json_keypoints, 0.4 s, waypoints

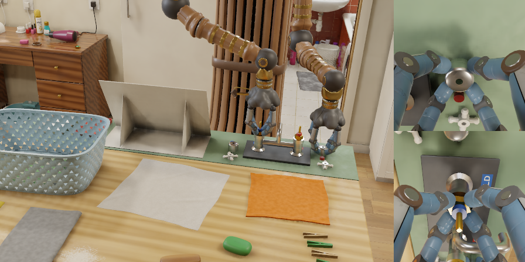R 520 191 99, 0 0 -100, -81 59 0, 21, tips 0 -21 177, 22 0 178, 2 20 178, -22 1 178. L 446 433 27, 0 0 -100, -79 62 0, 34, tips 0 28 179, 28 0 179, 0 -25 179, -25 0 178. Base. Camera 2168 461 899, -85 -27 -44, -32 95 2
{"right": {"points": [520.3, 190.9, 218.6, 536.5, 179.5, 98.5, 503.6, 203.4, 98.7], "thumb": [0.0, -20.7, 177.3], "index": [22.3, -0.2, 177.7], "middle": [2.0, 19.6, 177.8], "ring": [-21.7, 0.7, 178.2]}, "left": {"points": [446.2, 433.3, 146.6, 425.0, 449.3, 26.6, 467.1, 416.1, 26.7], "thumb": [0.0, 28.1, 178.6], "index": [28.1, -0.4, 178.5], "middle": [0.4, -25.1, 178.6], "ring": [-25.1, -0.2, 178.3]}, "base": [0.0, 0.0, 0.000]}

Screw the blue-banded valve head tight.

{"right": {"points": [519.8, 190.6, 219.7, 521.5, 177.7, 99.7, 518.5, 203.6, 99.7], "thumb": [0.0, 4.9, 160.3], "index": [-15.9, 0.3, 150.3], "middle": [-1.2, -18.4, 148.9], "ring": [18.2, -1.3, 149.3]}, "left": {"points": [446.0, 433.3, 146.9, 430.7, 444.8, 26.8, 461.2, 420.7, 26.9], "thumb": [2.0, 16.2, 173.4], "index": [12.2, -2.1, 170.7], "middle": [-1.4, -6.2, 168.5], "ring": [-4.1, 0.9, 167.3]}}
